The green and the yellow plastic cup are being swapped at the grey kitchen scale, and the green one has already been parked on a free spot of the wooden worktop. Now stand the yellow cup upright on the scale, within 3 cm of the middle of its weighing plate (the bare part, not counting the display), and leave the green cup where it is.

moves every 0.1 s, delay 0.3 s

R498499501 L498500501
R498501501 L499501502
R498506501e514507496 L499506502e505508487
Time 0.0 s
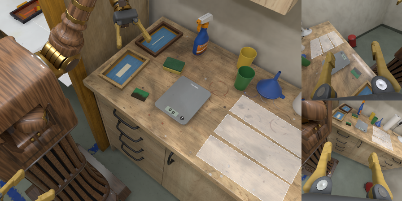C556 R426677304548547574586489451100e325629249 L487669427533537413409488460100e461594426

R498514501e514516496 L499514502e505516487
R498523501e513524496 L498523502e505524488
R498530501e514529496 L498530502e507529490
R498533501e515531495 L498533502e508531491
R498531501e514530496 L499532502e507531490
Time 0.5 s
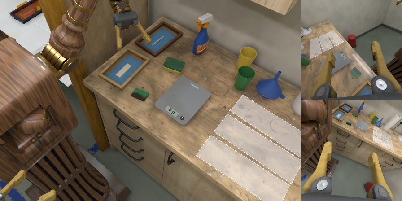C556 R426680304548547574586489451100e325631249 L487672427533537413409488460100e461596426

R498530500e514530496 L499531502e506531490
R498529500e513530497 L499529501e505530489
R498528500e513530497 L498528501e505529488
R498527501e513529497 L499527502e505529487
R498527501e512529497 L499527502e505529487
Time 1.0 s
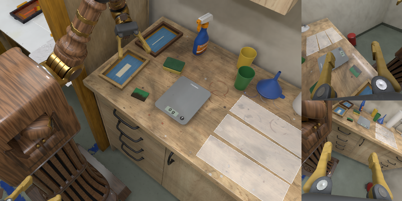C556 R426692304548547574586489451100e326642249 L487685427533537413409488460100e462608427

R498527501e513529497 L499527502e505529488
R498527501e513529497 L498528502e505529488
R498526501e512529497 L498526502e504529487
R498521501e511527498 L498522502e502527484
R498514501e511520498 L499514501e502519485
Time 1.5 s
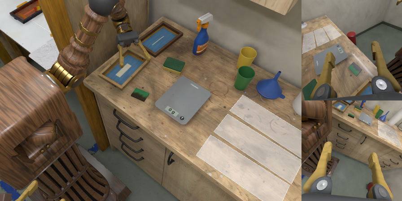C556 R426704304548547574586489451100e326654249 L487696427533537413409488460100e462619427

Re511511498 Le503511486
hold
hold
hold
hold
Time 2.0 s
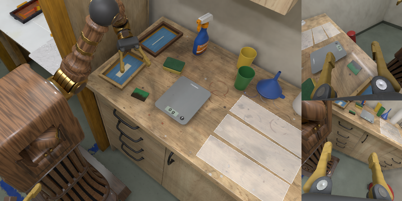C556 R426710304548547574586489451100e326663249 L487702427533537413409488460100e461628426

L498500502
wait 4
L512498505500497500488
L527497509500493499500
L544496514501487499500
L556495517501483499500
L562495519501479499500e517508479
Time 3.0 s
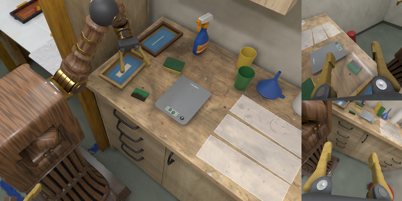C556 R426711304548547574586489451100e326663249 L487703427534537413409488459099e461628426

L565494520501477498500e517508477
L564495520502475498500e516507476
L562495520502474498500e514506475
L559495520502474498500e513506473
L557495520501474498500e513507472
